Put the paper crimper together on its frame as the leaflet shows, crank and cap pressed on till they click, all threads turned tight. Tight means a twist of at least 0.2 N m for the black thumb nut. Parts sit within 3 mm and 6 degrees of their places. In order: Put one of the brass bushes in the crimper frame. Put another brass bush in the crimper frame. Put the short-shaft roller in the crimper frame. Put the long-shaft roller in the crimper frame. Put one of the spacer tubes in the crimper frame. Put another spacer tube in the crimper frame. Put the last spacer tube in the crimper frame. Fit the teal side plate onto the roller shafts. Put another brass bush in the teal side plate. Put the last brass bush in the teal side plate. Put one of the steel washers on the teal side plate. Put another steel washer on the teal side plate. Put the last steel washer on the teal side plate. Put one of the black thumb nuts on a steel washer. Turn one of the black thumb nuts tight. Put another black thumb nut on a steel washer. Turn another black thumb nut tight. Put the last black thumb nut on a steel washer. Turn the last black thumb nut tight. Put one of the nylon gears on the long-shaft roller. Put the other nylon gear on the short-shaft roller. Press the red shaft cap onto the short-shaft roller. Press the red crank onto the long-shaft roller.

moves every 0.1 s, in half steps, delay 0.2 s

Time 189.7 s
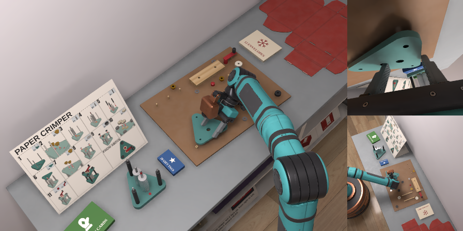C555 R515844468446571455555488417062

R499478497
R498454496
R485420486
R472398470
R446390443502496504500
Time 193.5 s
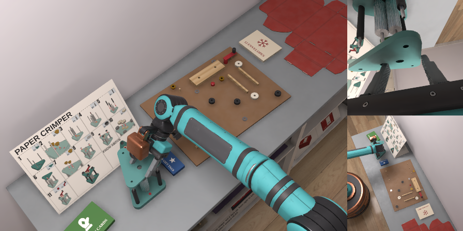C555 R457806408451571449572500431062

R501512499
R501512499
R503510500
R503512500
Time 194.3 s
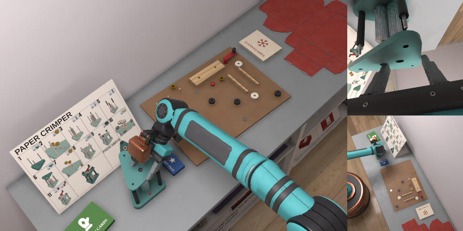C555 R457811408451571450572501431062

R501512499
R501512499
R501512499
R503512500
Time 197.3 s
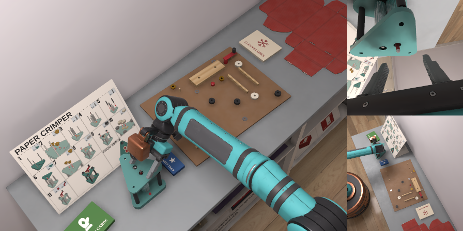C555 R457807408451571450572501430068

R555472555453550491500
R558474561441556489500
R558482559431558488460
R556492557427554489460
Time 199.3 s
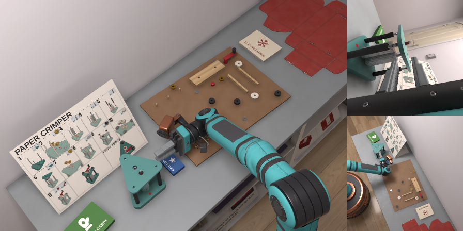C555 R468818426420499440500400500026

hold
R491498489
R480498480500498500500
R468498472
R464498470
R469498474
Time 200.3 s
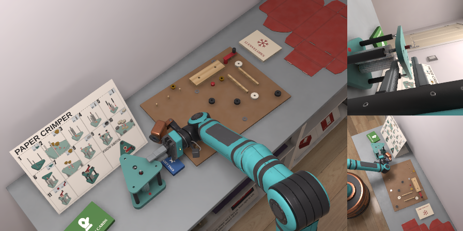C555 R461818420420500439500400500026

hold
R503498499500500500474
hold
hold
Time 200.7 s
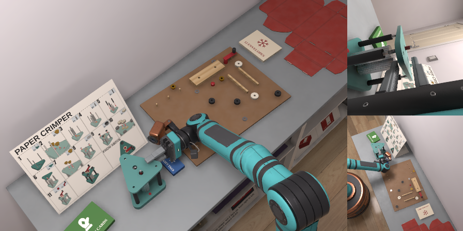C555 R460818420420500440500400500026

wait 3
R501494498
R501492498
hold
R503492499499502502500
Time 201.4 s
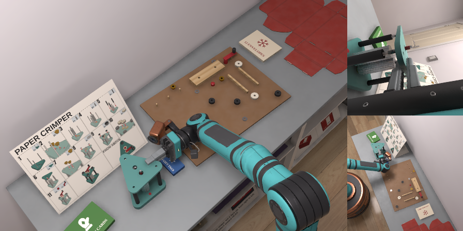C555 R460818420420500440500400500008

R506494497499510502500
R509494497499518502500
R509496495498518501500
hold
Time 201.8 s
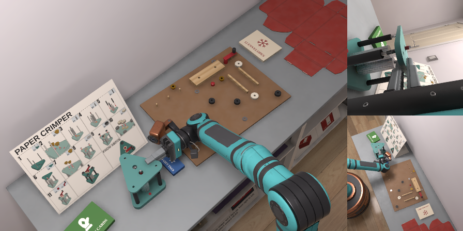C555 R461817420419500441500400500008

hold
hold
hold
hold
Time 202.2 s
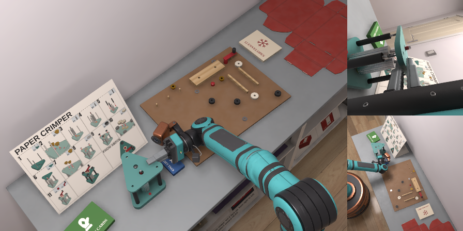C555 R461817419415499447500400501008

R501498498
R501502497
R501508497
R502512499
R502512499
R503514499
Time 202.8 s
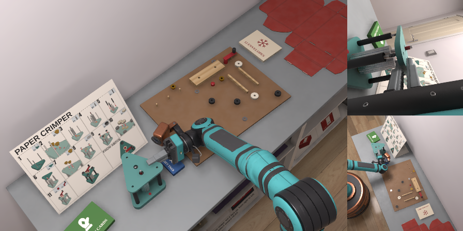C555 R461818419415499447501400501008

R502512499
R502512499
R502512499
R502512499
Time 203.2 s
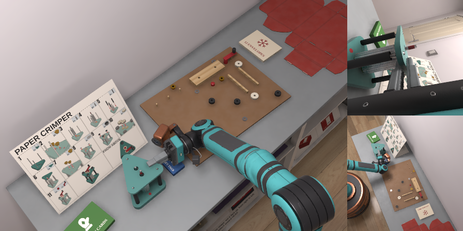C555 R461821419415499447500400501008

R502512499
R502498499500500500500
hold
hold
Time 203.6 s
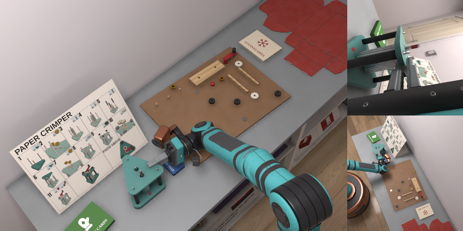C555 R461823419415498447501400501008

hold
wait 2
R502496501500500500500
hold
R501494498
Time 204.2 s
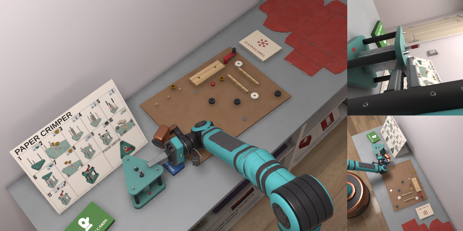C555 R461822419415499447501400500008

R500498498500502500500
R501502496
R502508498
R502510499498500501500
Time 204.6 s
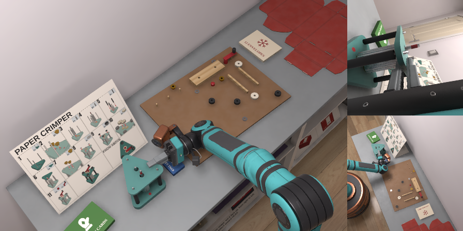C555 R461822419415500447500400500008

hold
hold
R501496497
hold
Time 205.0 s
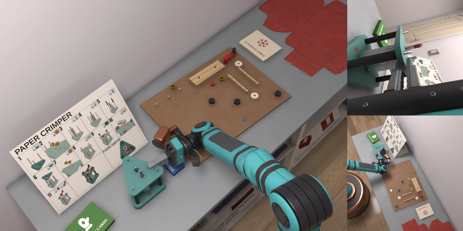C555 R461823419415499447500400501008

hold
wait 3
R502498499500500500512
hold
hold
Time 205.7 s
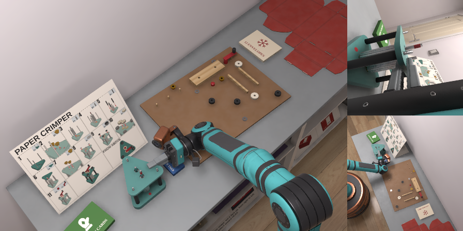C555 R461823419415499447500400500011

hold
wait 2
R520498510
R542498524
R571498546
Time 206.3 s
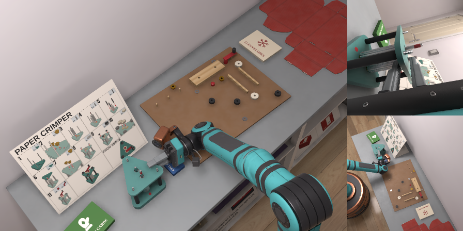C555 R462823419415500447500400501020

R592500566502500500517
R604504594513504493500
R610510614527506485500
R609518630540504474500
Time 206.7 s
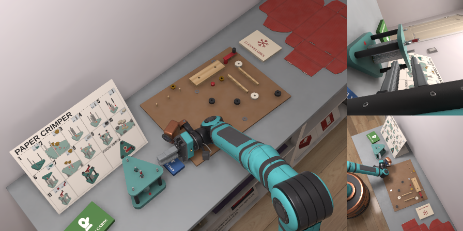C555 R474824429415501448500400499037

R598522644550500466500
R592526653558492457500
R587528658564486451500
R585530662568480446500
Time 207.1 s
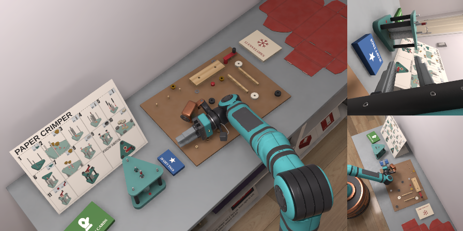C555 R492828454418531452481406471037

R583530666571474444500
R583530668571470440500
R583528670569466438500
R584524671567466437500
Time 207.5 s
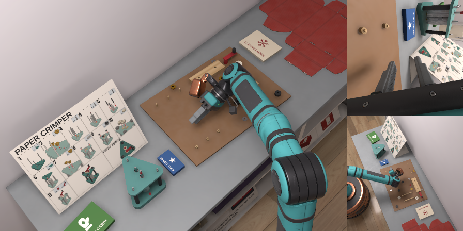C555 R504832477436565459465428441037

R585522673564466438500
R584520673558466439500
R582516672552468443500
R575514661543472449500
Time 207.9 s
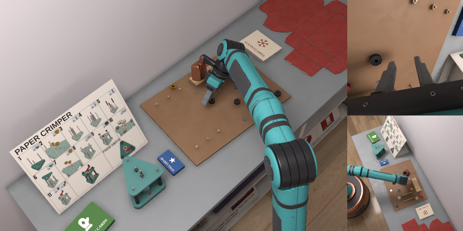C555 R519837507472594480461470413037

R569512647536478456500
R557508622526484468500
R543504595520490478500
R527502559513494487500
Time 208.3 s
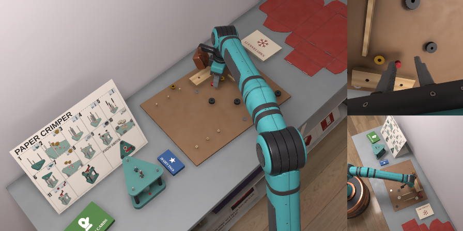C555 R529839530495600496468495405037

hold
R503498510
hold
hold
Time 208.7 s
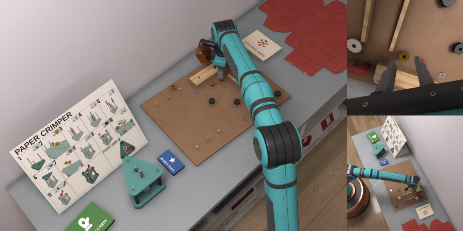C555 R532840535499600500470499405037

hold
hold
hold
R497496497
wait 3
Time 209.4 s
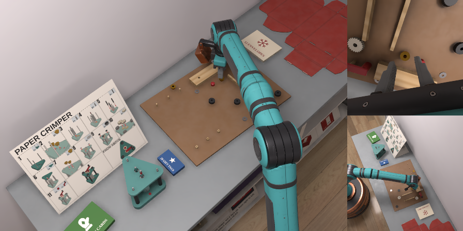C555 R531840535499600500470500405037

hold
R499512498
R501526497
R501540497
R501542497
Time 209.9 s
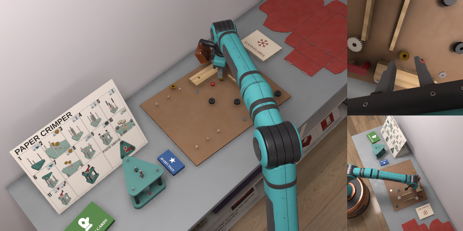C555 R531842535499600500470500405037

R499538498
R499528498
R499516498
hold
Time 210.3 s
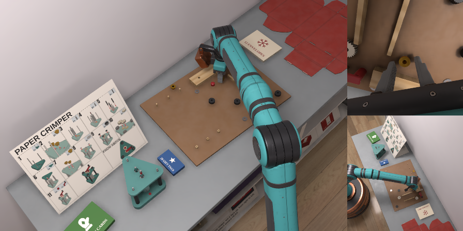C555 R531848535499600500470500405037

hold
hold
R499498498500500500481
hold
hold
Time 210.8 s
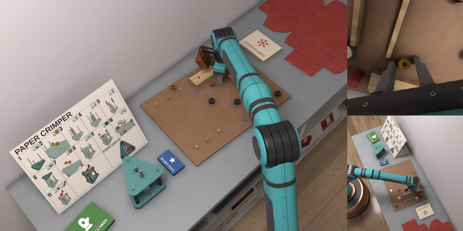C555 R531849535499600500470500405036

hold
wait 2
R499474498500500500509
R498452492
R485428471
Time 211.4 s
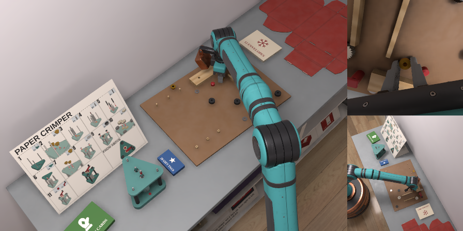C555 R531848535499600500470500405022

R467418441502502499500
R443422407502504499500
R426428381500506500500
R417442363500506500500
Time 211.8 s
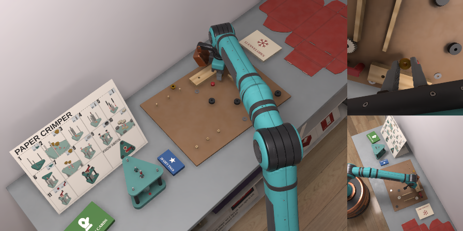C555 R527837529500600500469500405022

R414450358498508501500
R414456354498508501500
R412458353498510501500
R412458354498510501500
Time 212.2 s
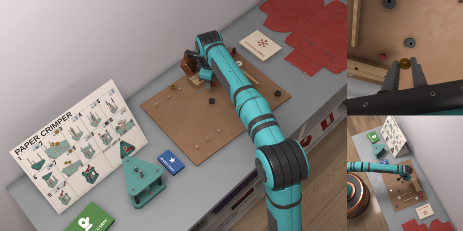C555 R512828504500600500465500406022

R411458352500510500500
R413460354498510501500
R412460352498512501500
R413460355498512501500
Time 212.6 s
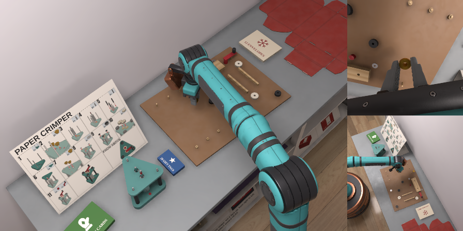C555 R500823484500600500460501408022

R412460353498512501500
R413460353498510501500
R412460354499510503500
R412458354499510503500
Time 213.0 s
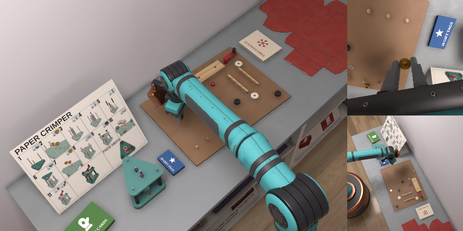C555 R486817461501600500454500411022

R413460353499510503500
R412460352498510501500
R413460354498510501500
R418462363498508501500
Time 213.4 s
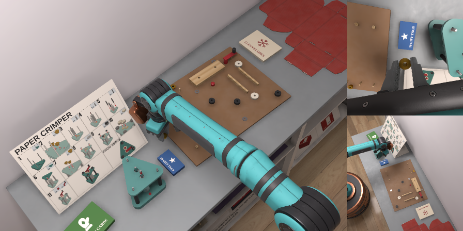C555 R472811438500600500450500414022

R425464375498506501500
R439470397498504501500
R452476419498504501500
R472484449
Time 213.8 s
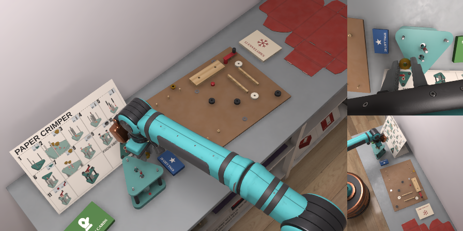C555 R459805417500600500446500416022

hold
hold
hold
hold
